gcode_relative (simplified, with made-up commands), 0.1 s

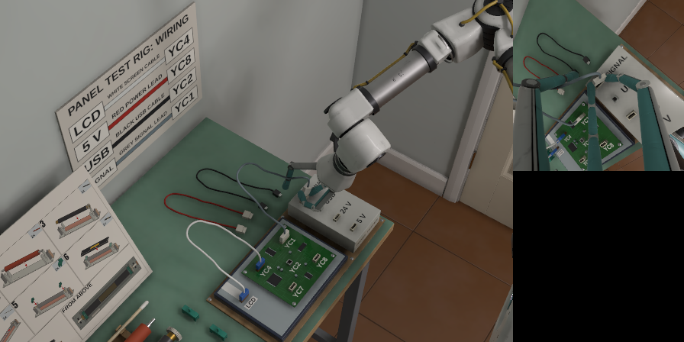R 517 -239 64, 41 -5 -91, -91 -2 -41, 49, tips 0 -51 199, 24 4 201, 2 -17 187. Base. Camera 142 731 1437, 29 -56 -78, -89 -46 0

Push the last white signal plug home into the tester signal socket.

G91 G1 X-0.6 Y-0.4 Z-1.1 A0.0 B0.0 C0.0 S35.4
